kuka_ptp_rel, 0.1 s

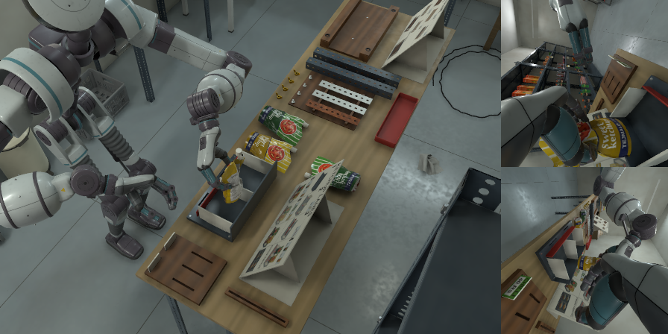R joints 21 82 -8 143 37 -32 -25, 578 -265 197, 84 -14 -52, 17 98 1, 34, tips 21 31 153, 30 85 154, 5 85 154. L joints 76 28 -53 122 39 -70 -25, 693 -70 207, 70 3 -71, -9 99 -5, 47, tips 23 -18 154, 30 -85 155, 6 -87 155. Torso joints 474. Base. Camera 1216 -813 1499, -30 51 -81, 87 50 -1

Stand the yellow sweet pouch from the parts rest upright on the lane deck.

R: PTP_REL {A1 0.11, A2 -0.05, A3 -0.08, A4 0.00, A5 0.04, A6 -0.05, A7 -0.06}
L: PTP_REL {A1 -0.06, A2 -0.01, A3 -0.15, A4 -0.60, A5 0.57, A6 0.88, A7 -0.89}
L: GRIP(31.7)
